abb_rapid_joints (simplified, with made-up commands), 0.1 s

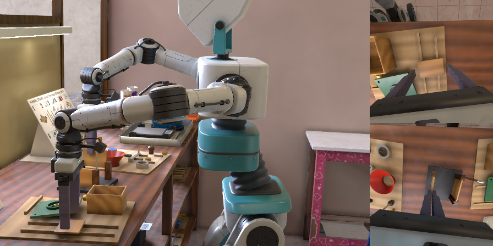R joints 108 20 -115 85 -71 74 72, 507 -95 117, 1 0 -100, 25 97 0, 4. L joints 98 60 -111 92 -87 76 -149, 480 369 50, 0 0 -100, 0 100 0, 107. Torso joints 321. Base. Camera 180 1709 573, 0 -98 -19, -100 -1 3
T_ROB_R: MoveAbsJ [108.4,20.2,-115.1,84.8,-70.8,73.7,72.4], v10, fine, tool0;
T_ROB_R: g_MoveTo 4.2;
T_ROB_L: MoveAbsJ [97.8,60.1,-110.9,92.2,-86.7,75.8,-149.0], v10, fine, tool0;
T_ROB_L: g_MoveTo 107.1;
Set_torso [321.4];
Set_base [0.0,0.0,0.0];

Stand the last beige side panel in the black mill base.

T_ROB_R: MoveAbsJ [106.8,20.2,-116.9,85.4,-71.8,70.0,72.9], v150, fine, tool0;
T_ROB_R: g_MoveTo 0.2;
T_ROB_L: MoveAbsJ [96.0,59.5,-111.4,91.4,-87.3,74.1,-149.1], v150, fine, tool0;
Set_base [0.0,0.1,0.0];
